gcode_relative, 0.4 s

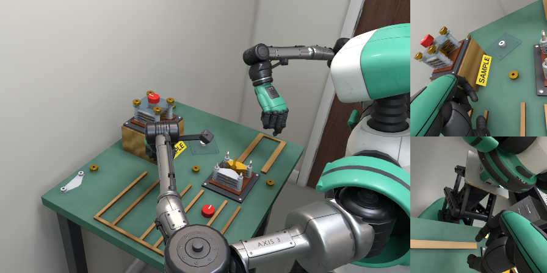R 359 -175 114, 1 0 -100, -89 46 -1, 14, tips 15 26 125, 15 67 125, 6 44 75, -10 40 66, -21 39 60. L 547 102 64, 2 -3 -100, -58 81 -3, 15, tips 17 -26 106, 17 -68 108, 7 -43 74, -10 -40 66, -22 -39 59. Base. Camera 127 748 709, 36 -74 -57, -87 -48 8

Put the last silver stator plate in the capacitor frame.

T1 G91 G1 X-19.7 Y-18.1 Z-6.0 A0.4 B-0.1 C-13.3 S13.6
T2 G91 G1 X74.4 Y59.1 Z-5.3 A-0.1 B-0.1 C13.4 S14.9
